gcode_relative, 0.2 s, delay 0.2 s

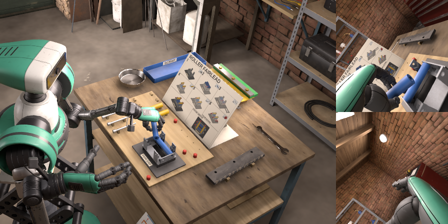R 317 -368 574, 64 76 12, 75 -65 11, 96, tips 15 -12 123, 21 106 124, 4 106 125, -13 107 122, -28 104 102. L 470 202 144, 22 23 -95, -96 -11 -25, 19, tips 15 -29 124, 24 -63 125, 6 -64 125, -10 -42 56, -22 -42 51. Base. Camera 380 -1127 1417, 8 75 -66, 100 -3 8

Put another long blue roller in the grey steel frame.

T2 G91 G1 X2.2 Y-18.3 Z-1.0 A0.6 B-4.2 C6.7 S4.8
